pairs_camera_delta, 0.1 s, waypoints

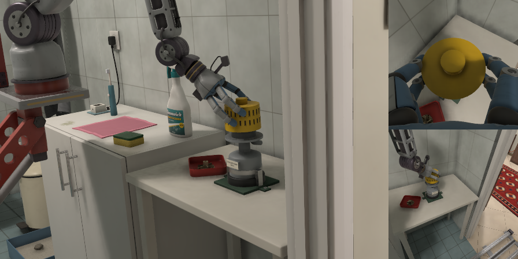R 127 -46 1443, 74 67 -7, -31 25 -92, 84, tips 18 -50 147, 18 50 147, -18 52 147, -18 -51 147. Base. Camera 525, -8 -97 -25

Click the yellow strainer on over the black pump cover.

position x=+3 y=+38 z=+10 rotation rx=-0.1 ry=-0.8 rz=-0.2 grip=-14 thumb thumb_x=+0 thumb_y=+34 thumb_z=-5 index index_x=+0 index_y=-48 index_z=-11 middle middle_x=+0 middle_y=-49 middle_z=-10 ring ring_x=+0 ring_y=+50 ring_z=-11 | base forward=+0 left=+0 turn_left=+0.0
